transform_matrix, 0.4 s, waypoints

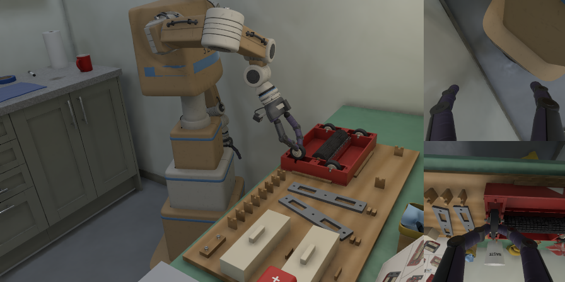R 421 -355 922, 49 -22 -84, 41 91 0, 8, tips 0 -13 145, 0 11 146. L 47 333 463, 9 0 -100, -76 -65 -6, 126, tips 0 75 146, 0 -74 147. Base. Camera 438 -1322 1409, -25 87 -43, 97 23 -9
right matrix: -0.767 0.410 0.493 0.421 0.344 0.912 -0.223 -0.355 -0.541 -0.001 -0.841 0.922; gripper: 0.008; thumb: 0.000 -0.013 0.145; index: 0.000 0.011 0.146
left matrix: 0.644 -0.760 0.085 0.047 -0.763 -0.646 0.000 0.333 0.056 -0.065 -0.996 0.463; gripper: 0.126; thumb: 0.000 0.075 0.146; index: 0.000 -0.074 0.147
base: 0.000 0.000 0.000

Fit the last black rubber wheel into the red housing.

right matrix: -0.767 0.409 0.495 0.422 0.343 0.912 -0.222 -0.356 -0.542 -0.001 -0.840 0.898; gripper: 0.000; thumb: 0.000 0.007 0.135; index: 0.000 -0.018 0.130
left matrix: 0.644 -0.760 0.086 0.047 -0.763 -0.646 0.000 0.333 0.055 -0.066 -0.996 0.463
